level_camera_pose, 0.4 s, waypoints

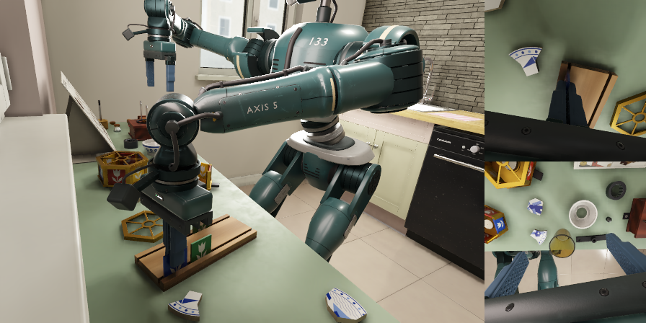R -239 106 909, 0 100 0, -67 0 74, 110. L -80 294 371, 0 100 0, -73 0 69, 2. Base. Camera 339, 3 34 94, 100 -8 0
R440526477500600500433500574110 L480573343500600500427500569002 B500500500

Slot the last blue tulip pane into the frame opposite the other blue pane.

L480561345499600500429500571000
